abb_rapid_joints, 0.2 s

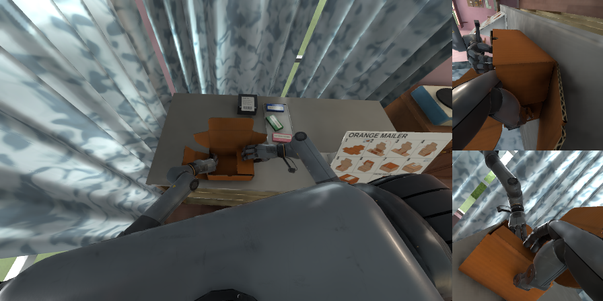R joints -16 29 0 99 103 -72 -96, 382 -201 860, 21 55 -81, 19 79 58, 54, tips 17 11 124, 27 81 125, 6 82 125, -16 80 121. L joints -1 26 -50 100 40 -22 -91, 448 -14 812, 74 -20 -64, 26 97 0, 0, tips 14 -40 122, 24 -53 125, 6 -53 123, -13 -53 121. Torso joints 793. Base. Head -14 62. Camera 109 -16 1528, 46 -11 -88, -24 -97 0
T_ROB_R: MoveAbsJ [-16.4,29.0,-0.2,99.5,102.9,-71.5,-95.9], vmax, fine, tool0;
T_ROB_R: g_MoveTo 53.9;
T_ROB_R: Set_thumb [16.5,11.0,123.8];
T_ROB_R: Set_index [26.7,81.1,125.0];
T_ROB_R: Set_middle [5.6,81.8,124.5];
T_ROB_R: Set_ring [-15.6,80.1,121.0];
T_ROB_L: MoveAbsJ [-1.0,25.6,-49.6,99.6,39.6,-22.4,-90.8], vmax, fine, tool0;
T_ROB_L: g_MoveTo 0.0;
T_ROB_L: Set_thumb [13.8,-40.1,122.4];
T_ROB_L: Set_index [24.0,-52.9,125.0];
T_ROB_L: Set_middle [5.6,-53.3,123.2];
T_ROB_L: Set_ring [-13.1,-52.9,120.8];
Set_torso [792.5];
Set_base [0.0,0.0,0.0];
Set_head [-14.1,61.9];

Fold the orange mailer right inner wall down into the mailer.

T_ROB_R: MoveAbsJ [-17.4,31.2,-4.2,105.1,93.5,-65.8,-89.1], vmax, fine, tool0;
T_ROB_R: g_MoveTo 47.2;
T_ROB_R: Set_thumb [17.6,16.4,123.8];
T_ROB_R: Set_index [26.7,78.5,124.9];
T_ROB_R: Set_middle [5.6,81.3,124.5];
T_ROB_R: Set_ring [-15.8,77.7,120.9];
T_ROB_L: MoveAbsJ [0.2,26.1,-50.6,97.6,41.6,-21.0,-92.0], vmax, fine, tool0;
T_ROB_L: g_MoveTo 0.4;
T_ROB_L: Set_thumb [22.4,-76.2,101.8];
T_ROB_L: Set_index [22.0,-28.2,112.4];
T_ROB_L: Set_middle [5.6,-43.9,118.5];
T_ROB_L: Set_ring [-13.1,-48.3,119.0];
Set_torso [791.7];
Set_base [-0.1,0.0,0.0];
